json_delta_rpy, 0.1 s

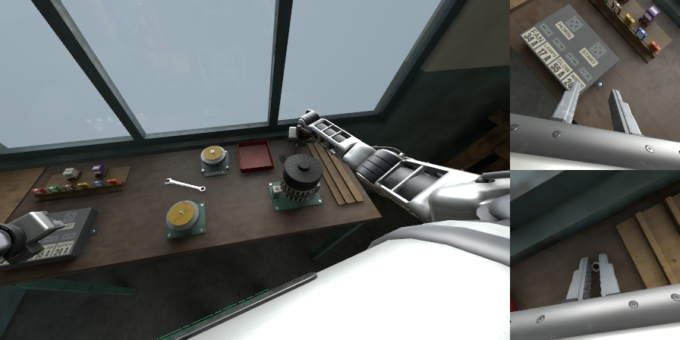R 594 -412 796, 41 -19 -89, -42 -91 0, 13. L 410 405 926, 52 27 -81, 45 -89 0, 42. Base. Head -20 52. Camera 111 -26 1344, 58 -21 -79, -34 -94 0

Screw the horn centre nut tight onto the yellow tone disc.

{"right": {"position": {"x": -0.4, "y": 0.3, "z": 0.1}, "rotation": {"roll": 0.0, "pitch": 0.0, "yaw": -0.2}, "grip": 0.00}}
